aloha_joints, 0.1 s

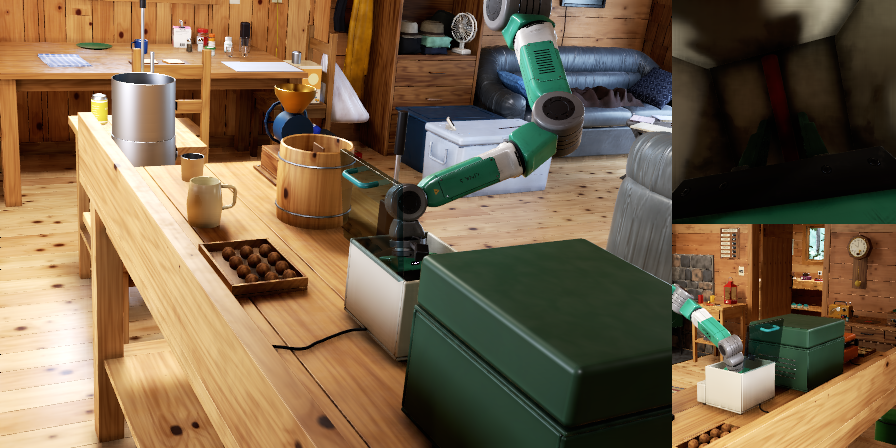R joints 40 59 111 81 140 72 -109, 78 -502 37, 27 -17 -95, -52 -85 0, 36. Torso joints 405. Base. Camera 709 -1831 751, -49 80 -34, 83 55 8
[0.698, 1.024, 1.946, 1.409, 2.436, 1.253, -1.897, 0.33, 0.405, 0.000, 0.000, 0.000]

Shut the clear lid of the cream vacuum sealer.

[0.671, 1.063, 1.928, 1.494, 2.414, 1.314, -1.904, 0.33, 0.405, 0.000, 0.000, 0.000]
